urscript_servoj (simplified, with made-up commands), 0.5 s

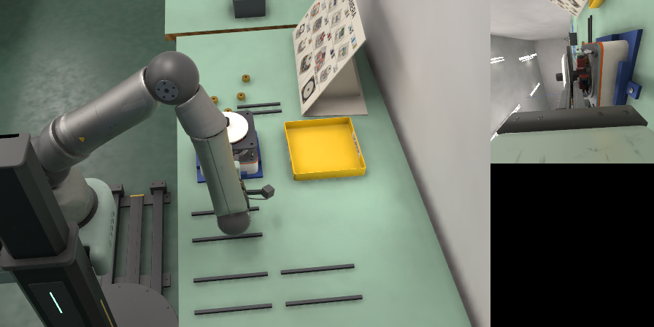R joints 93 49 -14 120 80 99 -81, 156 -404 903, 100 0 -6, -6 0 -100, 4. Torso joints 482. Base. Camera -815 -398 1912, 67 -3 -74, -8 -100 -3
servoj([1.6192, 0.8503, -0.2388, 2.1014, 1.3876, 1.7267, -1.4081])
rq_move(246)
set_torso([0.482])
set_base([0.000, 0.000, 0.0000])

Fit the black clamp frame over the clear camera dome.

servoj([1.6259, 0.9025, -0.2304, 2.0802, 1.3919, 1.7232, -1.4399])
rq_move(255)
